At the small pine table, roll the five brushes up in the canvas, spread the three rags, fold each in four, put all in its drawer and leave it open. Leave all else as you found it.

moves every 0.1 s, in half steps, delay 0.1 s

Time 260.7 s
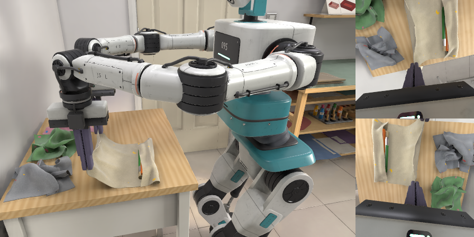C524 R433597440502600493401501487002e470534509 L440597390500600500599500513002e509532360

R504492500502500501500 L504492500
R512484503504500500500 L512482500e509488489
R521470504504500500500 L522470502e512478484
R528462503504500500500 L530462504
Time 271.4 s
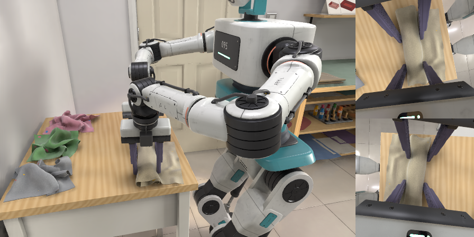C524 R473613433505597477401502487057e470545524 L476613410496598517599502513054e528542342

R496500500500500500497 L497500498500500500497
L497500498
R498500499500500500497 L498500499500500500497
hold
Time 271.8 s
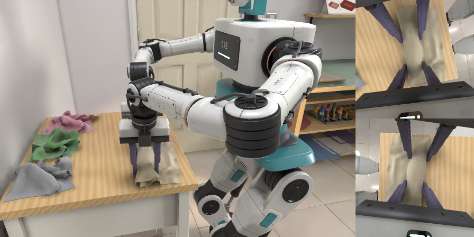C524 R472613433505597477401503487051e470545524 L475613409496598517599502513048e527542342

R500500500500500500497 L500500500500500500497
hold
R500500500500500500497 L500500500500500500497
hold
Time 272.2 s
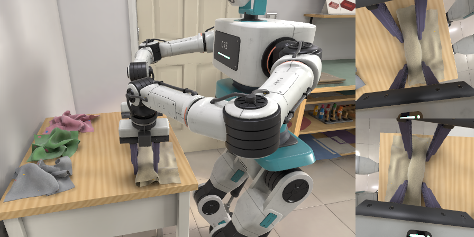C524 R472613433505597477401503487046e470545524 L475613409496598517599502513045e527542342

R500500500500500500497 L500500500500500500497
hold
R500500500500500500497
L500502500500500500497
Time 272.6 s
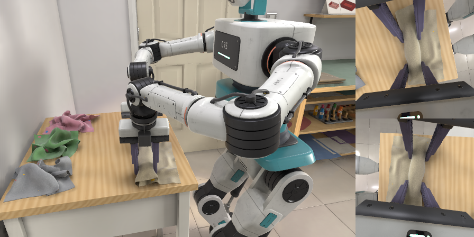C524 R472613433505597477401503487042e470545524 L475613409496598517599502512043e527542342

R500500500
R500500500500500500497
hold
hold
